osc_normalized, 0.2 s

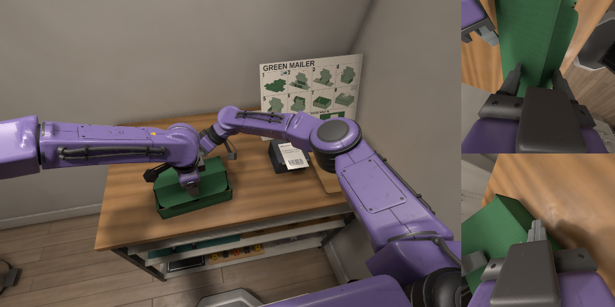R 608 18 846, -3 67 -74, 76 -47 -46, 0. L 475 31 915, 16 2 -99, -98 -10 -16, 64. Base. Head -12 52. Camera 124 -15 1477, 60 -13 -79, -21 -98 0

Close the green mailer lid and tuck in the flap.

[-0.019, 0.003, 0.003, 0.000, 0.000, 0.000, 1.00, 0.017, 0.004, -0.044, 0.025, -0.266, 0.004, -0.16, 0.000, 0.000, 0.000, 0.000, 0.000]
